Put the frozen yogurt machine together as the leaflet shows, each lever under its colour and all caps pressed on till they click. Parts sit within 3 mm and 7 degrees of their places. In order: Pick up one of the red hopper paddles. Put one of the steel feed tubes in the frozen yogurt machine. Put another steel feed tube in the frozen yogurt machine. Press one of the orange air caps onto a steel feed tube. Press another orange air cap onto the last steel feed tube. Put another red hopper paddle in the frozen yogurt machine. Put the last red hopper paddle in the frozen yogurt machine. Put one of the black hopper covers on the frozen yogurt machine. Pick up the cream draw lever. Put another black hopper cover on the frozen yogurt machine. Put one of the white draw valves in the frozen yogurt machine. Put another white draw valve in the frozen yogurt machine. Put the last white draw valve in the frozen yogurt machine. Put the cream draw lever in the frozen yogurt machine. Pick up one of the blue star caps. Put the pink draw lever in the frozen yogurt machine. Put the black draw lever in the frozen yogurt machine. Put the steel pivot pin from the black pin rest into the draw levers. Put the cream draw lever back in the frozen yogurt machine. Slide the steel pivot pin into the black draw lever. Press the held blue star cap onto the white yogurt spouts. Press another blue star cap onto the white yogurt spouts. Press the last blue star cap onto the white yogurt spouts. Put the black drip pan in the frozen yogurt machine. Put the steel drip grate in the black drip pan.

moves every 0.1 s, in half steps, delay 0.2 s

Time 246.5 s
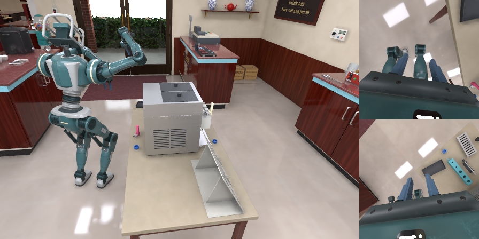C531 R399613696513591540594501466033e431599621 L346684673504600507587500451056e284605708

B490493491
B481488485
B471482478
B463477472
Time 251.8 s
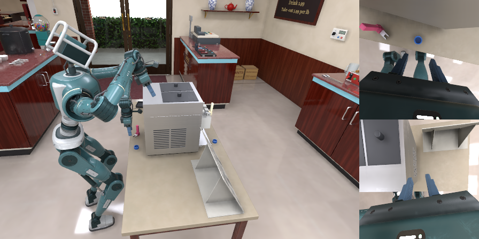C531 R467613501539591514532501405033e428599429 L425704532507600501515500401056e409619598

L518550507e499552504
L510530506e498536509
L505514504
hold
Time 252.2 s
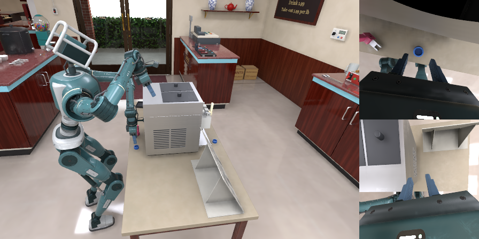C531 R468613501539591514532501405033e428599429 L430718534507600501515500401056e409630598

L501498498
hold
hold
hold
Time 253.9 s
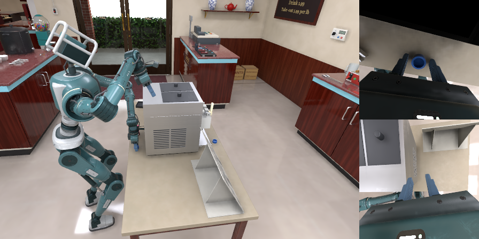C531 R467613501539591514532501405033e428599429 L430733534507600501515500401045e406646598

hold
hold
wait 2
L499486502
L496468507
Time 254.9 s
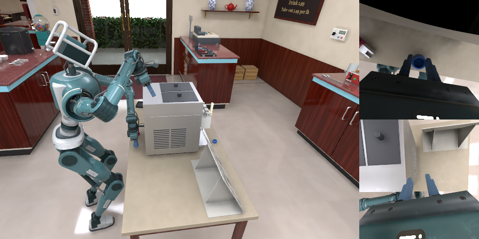C531 R468613501539591514532501405033e428599429 L429725538507600501515500401034e406638607

L471408576
L470408574
L469408576
L470408577e446436578
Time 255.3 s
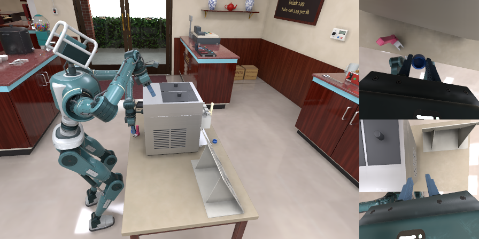C531 R468613501539591514532501405033e428599429 L424707552508600501514500401034e403627620

L470410577500500503500e436438577
L469410576e429444570
L470410577
L470410577
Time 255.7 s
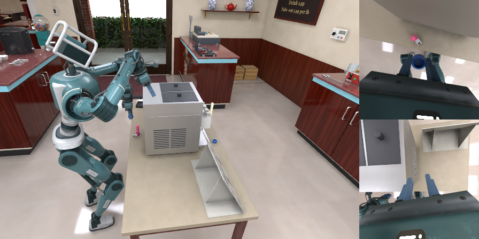C531 R468613501539591514532501405033e428599429 L416685571507600501514500401034e386610641

L469408579499500502500
L470410577
L470410577
L469410579
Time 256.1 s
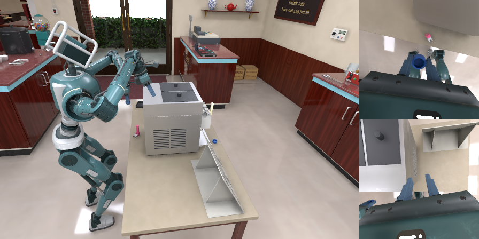C531 R467613501539591514532501405033e428599429 L409665588507600501515500401034e366603654

L469410579e411484526
L469410579
L472410579
L472412579
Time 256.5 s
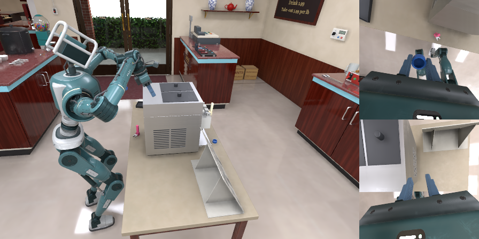C531 R467613501539591514532501405033e428598429 L402645605507600501515500401034e347601660

L470412577499500502500
L471414576
L475426566e466488497
L480440554e470484495
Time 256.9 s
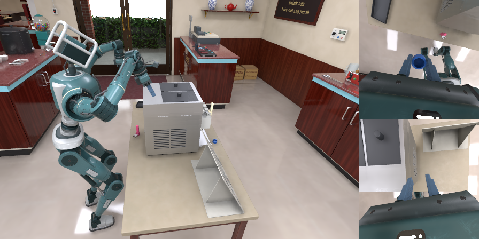C531 R467613501539591514532501405033e428598429 L396626622507600501515500401034e335601662

L486456538e478484494
L492472525e484482494
Le488488495
L500496503
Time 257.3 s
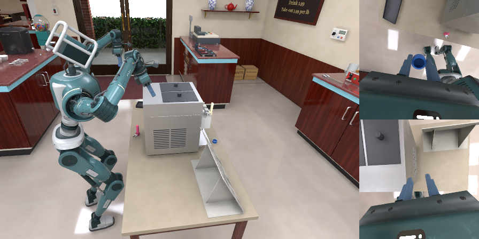C531 R467613501539591514532501405033e428598429 L392615632506600501515500401034e330597661

hold
L500500500
hold
B500502498
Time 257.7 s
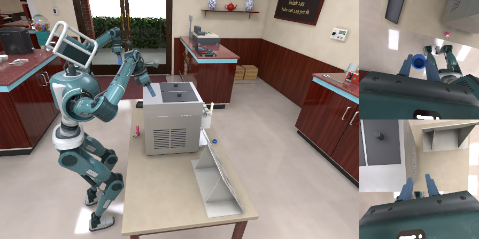C531 R468613501539591514532501405033e428599429 L392614633506600501515500401034e329597660

B499505494
B499509489
B498512485
B498516481
B498519477
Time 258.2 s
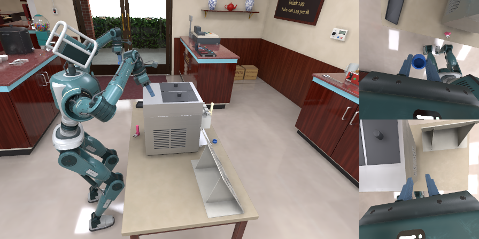C531 R465613501540591513529501404033e423599430 L393614634506600501513500401034e332597664

B498522473
B498524470
B497527467
B497530464
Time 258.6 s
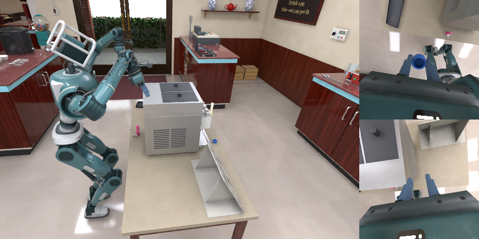C531 R459613500541591510522501403033e410599432 L396614638506600501505500400034e338597672

B497532460
B497534458
B497536456
B497537455
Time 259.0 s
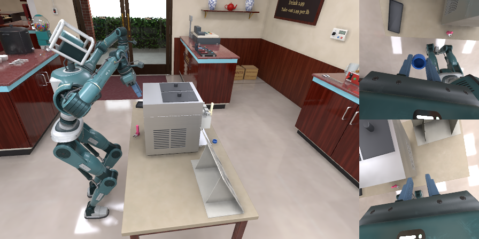C531 R448613498541591505511501401033e391599437 L402614643506600500494500400034e348597684

B497537454
B497538453
B496538453
B496539452
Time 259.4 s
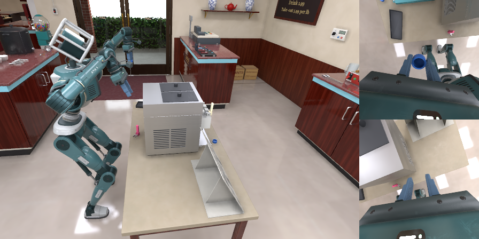C531 R435613499542591499497501400033e370599446 L409614649506600499480500402034e362597697

B497539453
B497538454
B497536455
B497535456
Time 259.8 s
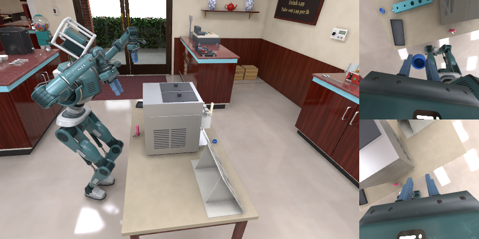C531 R422613501541591493483501402033e350599459 L418614653506600498466500406034e378597708

B497534458
B497532461
B497529464
B497527467
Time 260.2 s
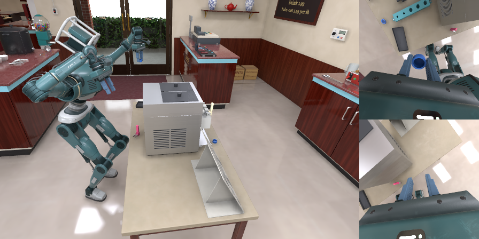C531 R410613505540591488470501405033e333599472 L426614656506600497454500411034e394597715

B498524470
B498521474
B498518478
B498515481
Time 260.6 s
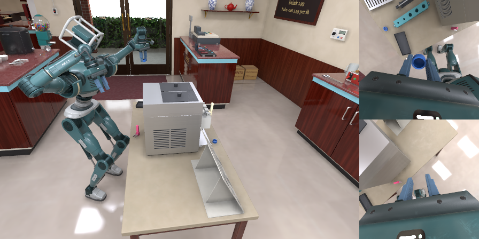C531 R402613509539591484460501408033e323599482 L433614657505600497445500416034e406597719

B499512485
B499508490
B499504495
hold
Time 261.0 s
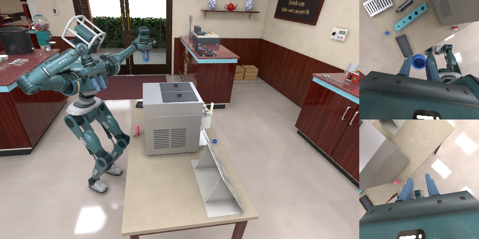C531 R397613511538591482456501410033e318599488 L436614658505600496441500419034e412597721

hold
hold
hold
hold
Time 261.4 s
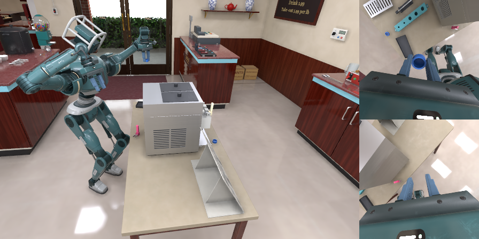C531 R397613511538591482455501411033e318599488 L436614658505600496441500420034e412597721

R505510510
R510524522498502499500
R520546538
R526564552497504497505
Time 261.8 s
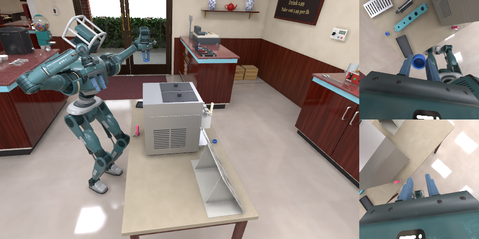C531 R398616513538591481455500411033e318599488 L436614658505600496441500420034e412597721

R531580559498506496500
R533588566497508495500e547488507
R533592566497508495500
R533592566497508495500
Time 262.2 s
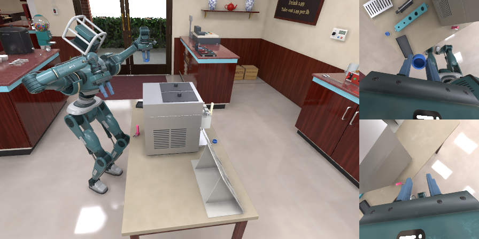C531 R404632526539589477451499413038e327597489 L436614658505600497441500420034e412597721

R533594566497508495500
R534594564495508493500
R534594564495508493500e607500542
R534594564495508493500
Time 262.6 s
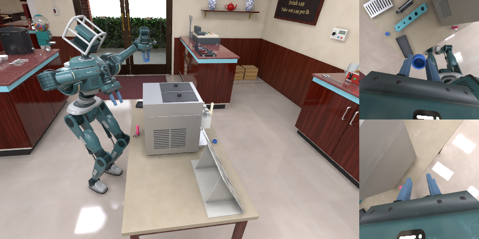C531 R411653540541587472445499416038e346596494 L436614658505600497441500420034e412597721

R533594563497510492500
R533594563497510492500
R533594563497508495500e600548571
R533594563497506495500e589554577
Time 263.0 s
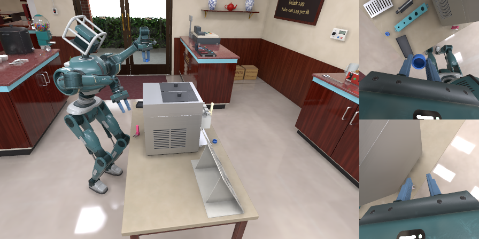C531 R418674554543584466439499421038e370602507 L436614658505600497441500420034e412597721

R534594561497506495500
R531588559497506495500
R526576552497506495500
R523562541498504496500e532548552
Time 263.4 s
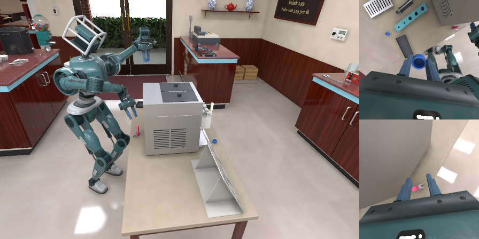C531 R425695568544581462435499424038e388615523 L436614658505600497441500420034e412597721

R516542527e518530534
R508526518e510518522
R503514508
hold
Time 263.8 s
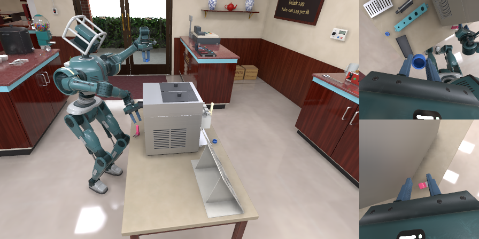C531 R428705575545580460434500425038e393623532 L436614658505600496441500420034e412597721

R500500500
hold
hold
R499510502500492500500
R497522503500484497500
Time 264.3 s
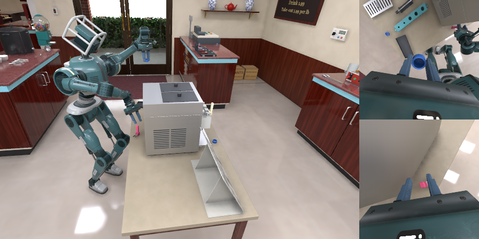C531 R429705576545580460434500425038e393624533 L436614658505600496441500420034e412597721

R497534503500478497500
R497540503500474500500
R499542502500482500500
R500540500e502522507
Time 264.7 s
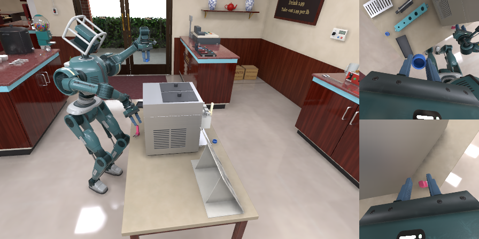C531 R428712576551580468446500416038e392627531 L436614658505600496441500420034e412597721

R500540500e504524514
R500538500
R500534500
R500528500e496530499
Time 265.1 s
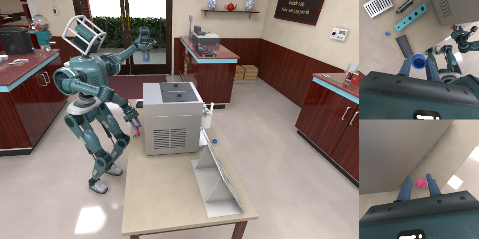C531 R428721576552579469449501414038e393632533 L436614658505600496441500420034e412597721

R500516500e495522496
hold
hold
R500498500500500500462
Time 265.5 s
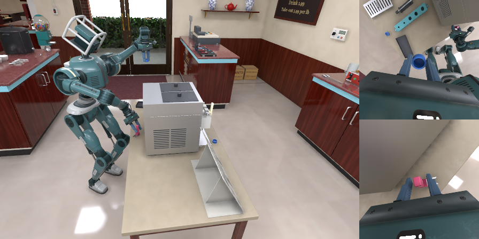C531 R428725576552579469449501414038e392636533 L436614658505600496441500420034e412597721

hold
R500500500
hold
hold
hold
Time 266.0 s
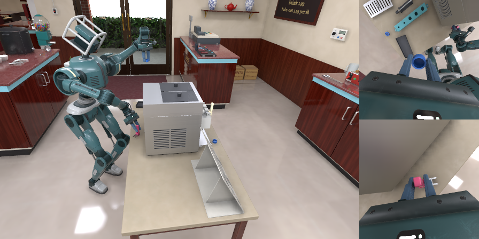C531 R428725576552579469449501414015e392636533 L436614658505600496441500420034e412597721

hold
hold
R500484500
R499466502500496503500
R492446509501480508500
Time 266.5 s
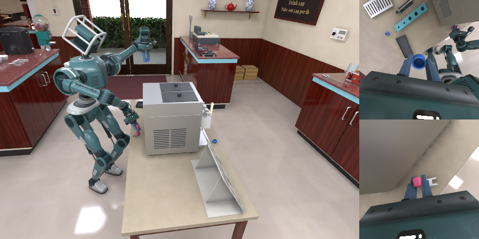C531 R428723576552579469449501414013e392635532 L436614658505600496441500420034e412597721

R486432517501462514500e492428469
R483428520501450517500e483414464
R483432520501444520500e476418466
R482436521501442517500e469426460
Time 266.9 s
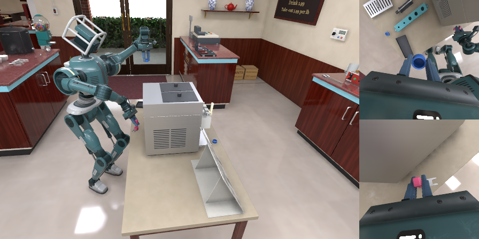C531 R425710579551584483472498404013e390621526 L436614658505600496441500420034e412597721

R482440521502440513500e465430464
R481444518505440510500e461434466
R481444518505440507500e458438469
R482442521506438502500e455442472
